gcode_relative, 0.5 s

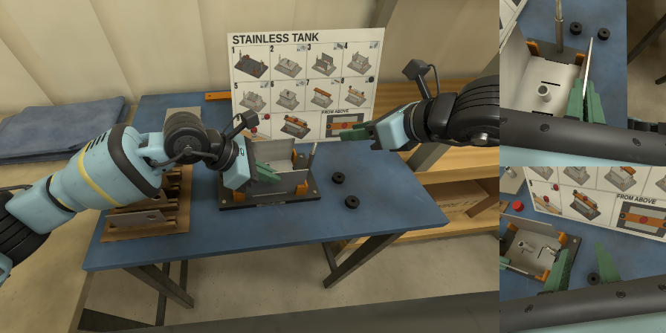R 521 -262 151, 63 37 -68, 50 -87 0, 34. L 465 -84 85, 3 -77 -64, -100 -4 0, 3. Base. Head -5 50. Camera 181 -7 465, 64 -6 -77, -9 -100 0

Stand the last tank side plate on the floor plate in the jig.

T2 G91 G1 X0.9 Y0.1 Z-4.2 A-0.2 B-0.3 C0.1 S0.0
